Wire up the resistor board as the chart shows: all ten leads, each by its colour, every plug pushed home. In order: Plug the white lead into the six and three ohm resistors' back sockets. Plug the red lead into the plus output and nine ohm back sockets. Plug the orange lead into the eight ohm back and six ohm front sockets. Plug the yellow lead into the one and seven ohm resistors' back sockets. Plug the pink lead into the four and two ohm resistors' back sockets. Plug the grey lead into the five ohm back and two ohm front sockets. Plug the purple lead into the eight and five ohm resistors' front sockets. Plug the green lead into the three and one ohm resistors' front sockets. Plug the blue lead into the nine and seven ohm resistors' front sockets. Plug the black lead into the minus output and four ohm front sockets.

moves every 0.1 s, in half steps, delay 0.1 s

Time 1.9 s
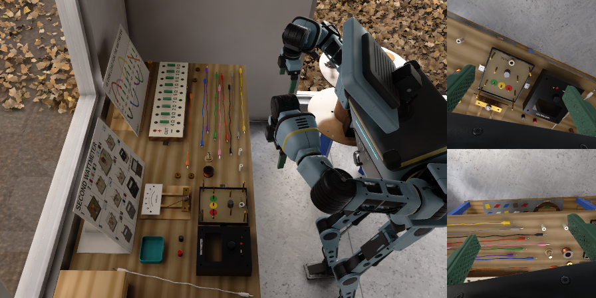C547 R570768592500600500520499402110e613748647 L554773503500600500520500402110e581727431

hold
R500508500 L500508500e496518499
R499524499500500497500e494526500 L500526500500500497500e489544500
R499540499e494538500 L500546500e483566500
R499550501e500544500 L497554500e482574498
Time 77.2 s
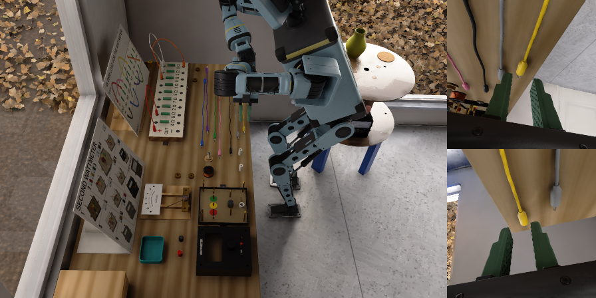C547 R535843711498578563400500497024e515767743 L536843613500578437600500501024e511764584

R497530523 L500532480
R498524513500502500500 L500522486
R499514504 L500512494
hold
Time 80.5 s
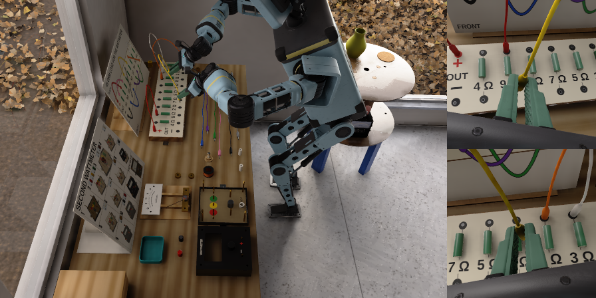C547 R444828676427568499493494600010e516769746 L460819626429569514525506597010e525764546

R458530488491508511500 L469508505510492510500
R483518494 L489506503
R497508497499500501500
hold
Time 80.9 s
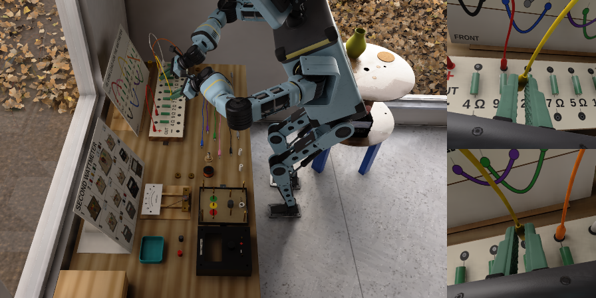C547 R436833674422563500500500600010e514776739 L454820627424563515519500598010e523769548

hold
hold
hold
R500508500
R500516500
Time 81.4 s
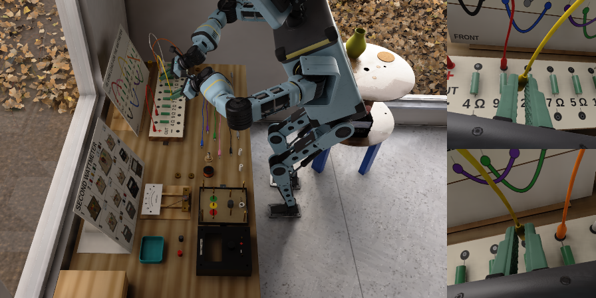C547 R436833674422563500500500600010e514777739 L454820627424563515519500598010e523769548

R500520500
R500520500
R500522500
R501526501
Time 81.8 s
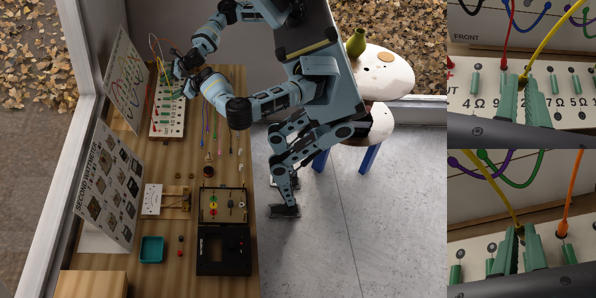C547 R436837674422562499499500600010e514779739 L454820627424563515519500598010e523769548

R501526501
R501526501
R500534500
R500540500
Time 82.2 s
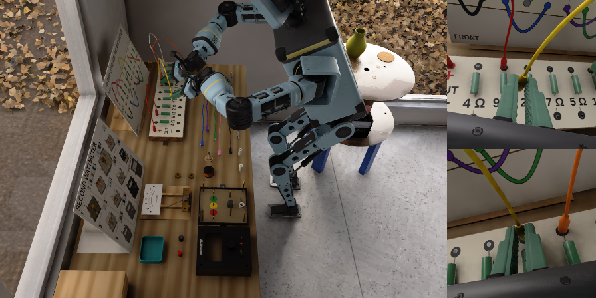C547 R436839674421561499500500600010e515781738 L454820627424563515519500598010e523769548

hold
hold
R501526501
R501520501
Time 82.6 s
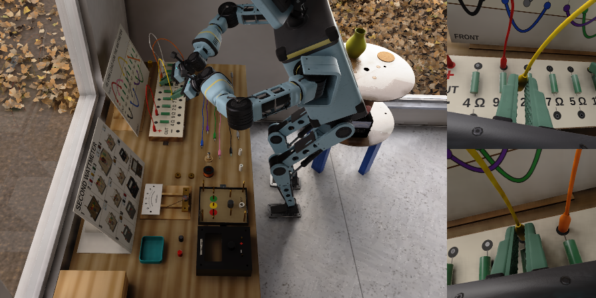C547 R436840674420560500500500600010e515782738 L454820627424563515519500598010e523769548

R501510501e497490497 L497500500
R501500501
hold
R503498500
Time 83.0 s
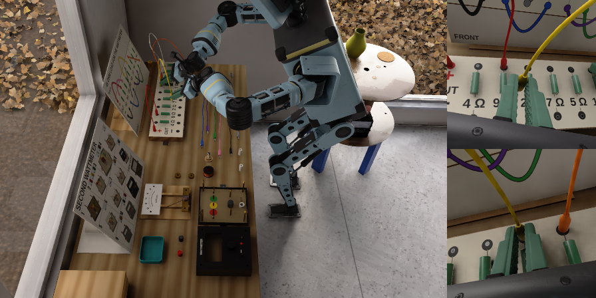C547 R436840674421562500499500600010e515781738 L454820627424563515519500598010e523769548

hold
hold
R500500500500500500500
hold
hold
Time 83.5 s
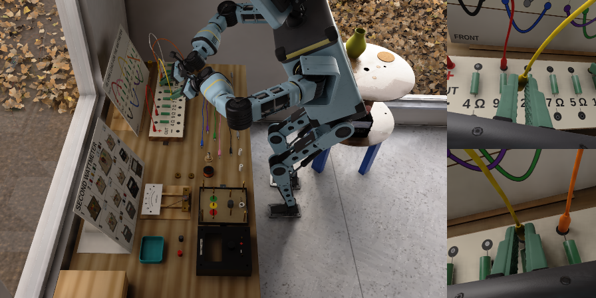C547 R436840674422562499499500600010e515780738 L454820627424563515519500598010e523769548

hold
R500500500500500500514
hold
hold
hold
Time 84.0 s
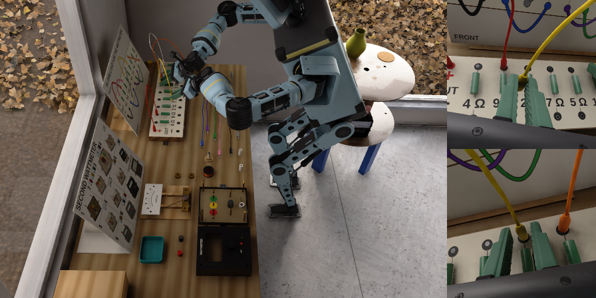C547 R436840674422562499499500600024e515781738 L454820627424563515519500598010e523769548

R510492502 L499498501
R531476503 L499490504
R554458510500498500500 L497482508501500501500
R573442518501496499500 L494484517
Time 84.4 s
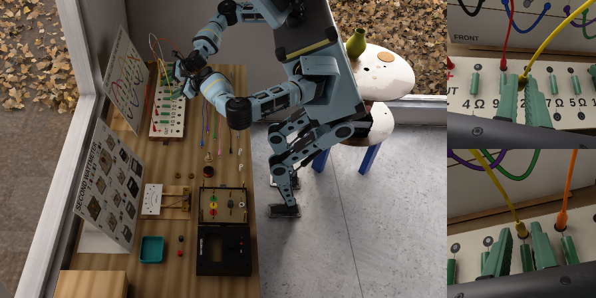C547 R439838674422562499499500600024e515779740 L454819627424563515519500598010e523769548

R583436529501494499500e518458565 L487492527
R586436537500490500500e527454574 L479502536500498503500
R584440547500488500500e537458581 L475512543
R582442554500486500500e546462586 L471522550501498501500
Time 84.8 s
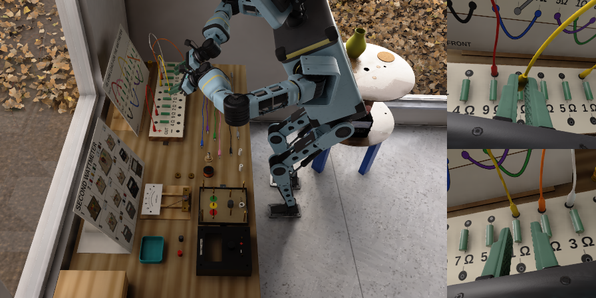C547 R455825679422562496494500600024e519771754 L451817633423562515519500598010e521768553

R579444557501486499500 L465532553501496501500
R578446558501486499500 L455548557501496504500
R565456554500486500500 L450554548
R542472535 L456552532e489528552
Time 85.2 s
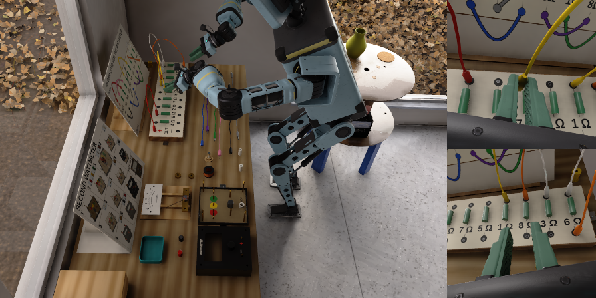C547 R473813691423563488484500599024e531764772 L443824644422561513516500599010e515774567

R518486516500496500500 L466540513e494518534
R506496503 L483522502
hold
hold
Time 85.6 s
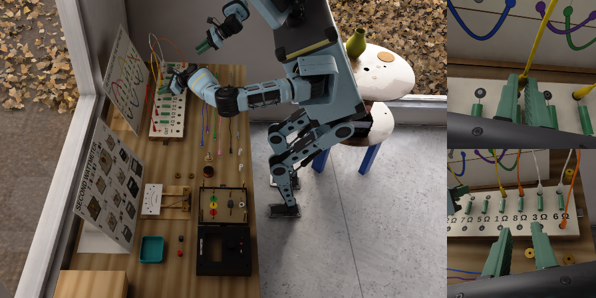C547 R478809696423562484480500598024e537763779 L436833649421560513516500599010e514779575

hold
hold
hold
hold
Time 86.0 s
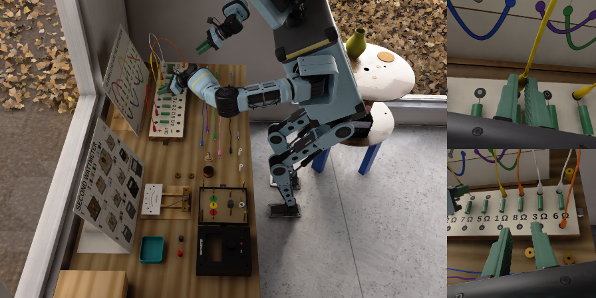C547 R478809696423562485480500598024e537763779 L436833649421560513516499599010e514779575

hold
hold
L499508499
L496516499
L497522500
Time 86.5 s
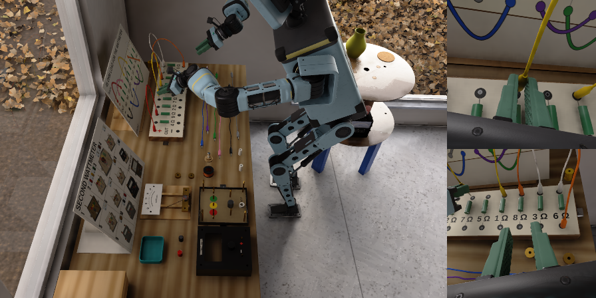C547 R478809696423562485480500598024e537763779 L436833648421560513516499599010e514779575

L499520499
L500522500
L500528500
L500526500
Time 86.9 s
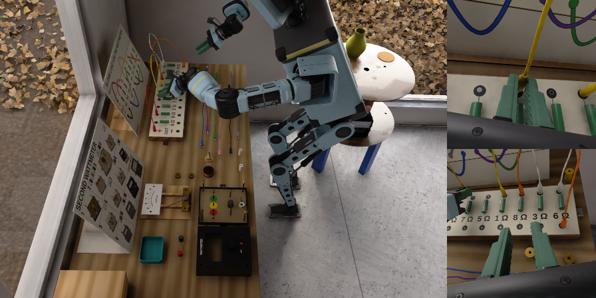C547 R479809696423562485480500598024e537763779 L436837648421560514517499599010e514782575

L499528499
L499534499
L499540499
L499540499
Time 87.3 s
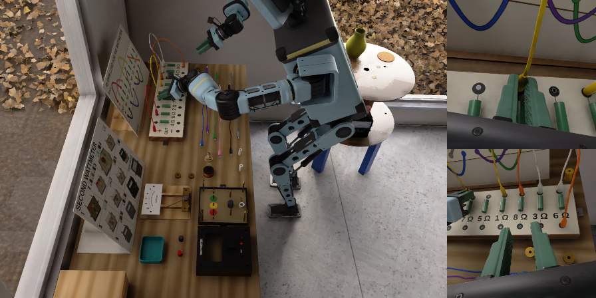C547 R479808696423562485480500598024e537763779 L436839648420558514517499599010e515784576

L499532499
L499526499
L499518499e499494504
L499508499e496490507
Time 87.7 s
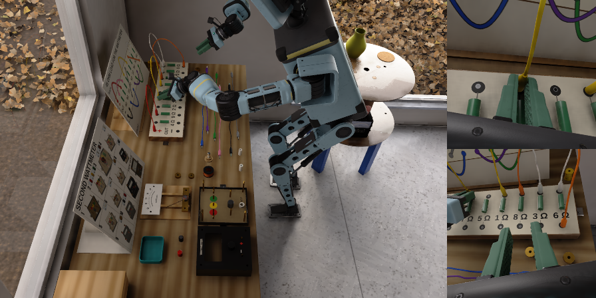C547 R479809696423562485480500598024e537763779 L436840648420558514517499599010e515785576

L500500500e497488503
L500498500
hold
hold
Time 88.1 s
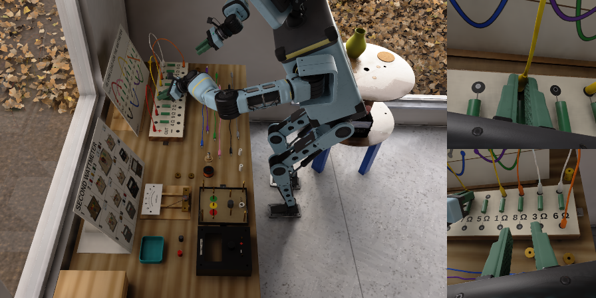C547 R478809696423563485480500598024e537763779 L436840648421560514517499599010e514783576

R500500500500500500495 L500498500500498500514
hold
R500500500
hold
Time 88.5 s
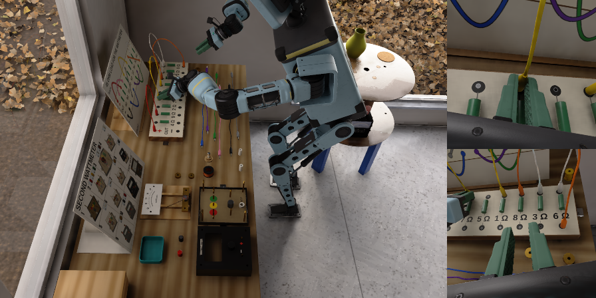C547 R478809696423562485480500598019e537763779 L436840648421560513516499599010e514783576

hold
hold
R500498500 L513494490496504496500
R503490500 L539480474492508491500
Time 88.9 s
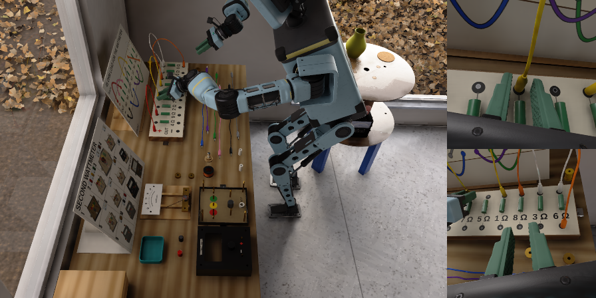C547 R478809696423562485480500598019e537763779 L436839648421560513516500599024e514783576

R509488497503498497500 L560470447481516483500
R514494495506496494500 L575474417468526472500e517424417
R519502490507492493500e495484491 L580480398460534464500
R520508489511490492500 L577488395456536460500
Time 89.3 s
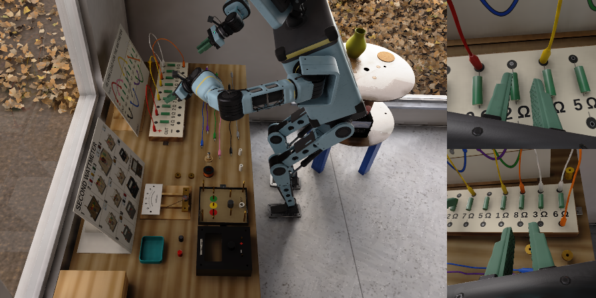C547 R480807695425565485478498598019e537761779 L449834634433573512531514594024e516773563

R521514488514488489500 L574492398456538460500
R522518485517488486500 L570492400456538460500
R523522483520484483500 L570496402456536460500e526452464
R526524481523480481500 L570496402454536458500e520458475
